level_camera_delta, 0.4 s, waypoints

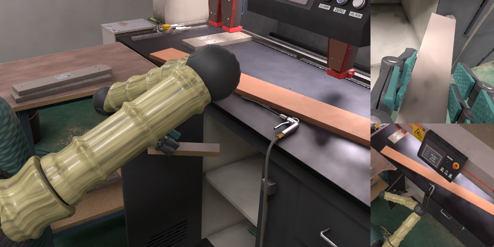R -46 670 1138, 81 59 -3, -5 2 -100, 49. Camera 1005, 0 47 88, 100 0 0

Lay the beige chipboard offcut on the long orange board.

R537383516500522499490
